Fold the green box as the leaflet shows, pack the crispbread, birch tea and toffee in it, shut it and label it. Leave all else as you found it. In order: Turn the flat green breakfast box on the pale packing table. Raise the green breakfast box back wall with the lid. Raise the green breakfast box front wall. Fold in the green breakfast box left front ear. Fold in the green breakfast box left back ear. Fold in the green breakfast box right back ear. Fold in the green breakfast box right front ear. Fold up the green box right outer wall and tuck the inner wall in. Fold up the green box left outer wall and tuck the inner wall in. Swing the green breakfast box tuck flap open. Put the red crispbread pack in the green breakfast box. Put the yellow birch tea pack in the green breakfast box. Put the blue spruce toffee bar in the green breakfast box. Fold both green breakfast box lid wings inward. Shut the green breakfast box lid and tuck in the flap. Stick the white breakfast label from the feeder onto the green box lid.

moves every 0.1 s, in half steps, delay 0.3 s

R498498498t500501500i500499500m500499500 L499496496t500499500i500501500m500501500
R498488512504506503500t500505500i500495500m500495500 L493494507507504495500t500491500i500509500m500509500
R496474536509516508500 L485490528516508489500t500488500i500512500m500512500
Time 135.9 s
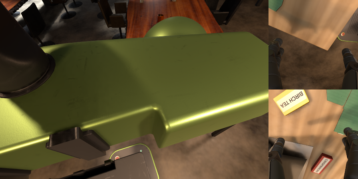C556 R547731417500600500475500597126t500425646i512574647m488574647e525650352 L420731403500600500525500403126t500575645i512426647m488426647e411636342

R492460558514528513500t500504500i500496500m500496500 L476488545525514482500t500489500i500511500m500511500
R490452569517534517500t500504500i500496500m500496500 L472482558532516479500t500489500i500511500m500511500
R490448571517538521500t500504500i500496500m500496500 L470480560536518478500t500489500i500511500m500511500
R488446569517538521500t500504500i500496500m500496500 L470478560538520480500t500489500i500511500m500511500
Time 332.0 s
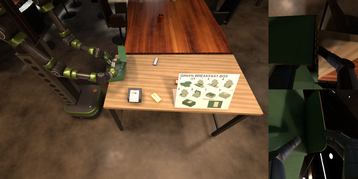C556 R455699465553472580459409495053t500463646i512531647m488536646e335681432 L426748511545589498505500600003t500516644i512494646m488497646e326686538

R474482473496506534500i500501500 L512500500500502500500
R445486452498504522500i500502500 L537500498500508500500
R426488433i500503500 L558500495500512498500
R422488420i500504500 L572498494500514498500
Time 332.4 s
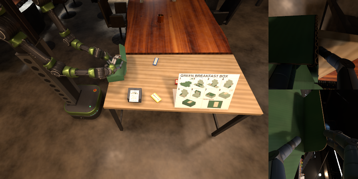C556 R456694464561488578483401498053t500463646i512531646m488536646e334681433 L426748511545589498505500600003t500516644i512494646m488497646e326686538

R438484411 L576498492500514500500
R459480404 L578498493500514500500
R479482417i500502501 L576500492500514500500i500515492m500519489
R490488448 L574500494500514498500
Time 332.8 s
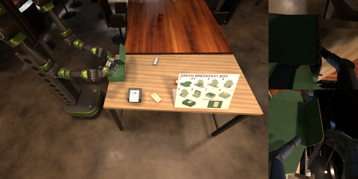C556 R445692453563493577491400499055t500463646i512534646m488536646e326684432 L435748510545589495511500599003t500516644i512495646m488497646e332684536

L574500494500514498500
L574498494500514500500
L561498496500510500500
L537498496
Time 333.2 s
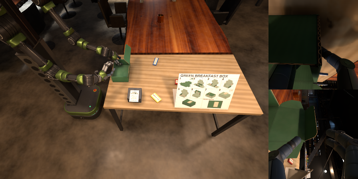C556 R441690440563493578490400499056t500463646i512536647m488536646e324684428 L450748508544589491520500598003t500517644i512495646m488497646e345679532

hold
L502498500
hold
hold
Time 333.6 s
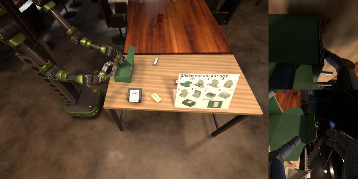C556 R441690440563493578490400499056t500463646i512536647m488536646e324684428 L458748507544589489525500597003t500517644i512495646m488497646e352676530

hold
hold
L496498501
R499498504
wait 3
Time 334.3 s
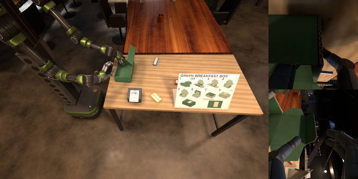C556 R441690440563493578490400499056t500463646i512536647m488536646e324684428 L458748507544589489525500597003t500517644i512495646m488497646e352676530

hold
R494506513500496502500 Lt500489496i500508497m500510495
R490512525499492504500 Lt500500501i500501500m500501500
R486520538501488506500 Lt500501500i500499500m500499500
R484522546501486508500 L498498502t500502500i500497500m500497500
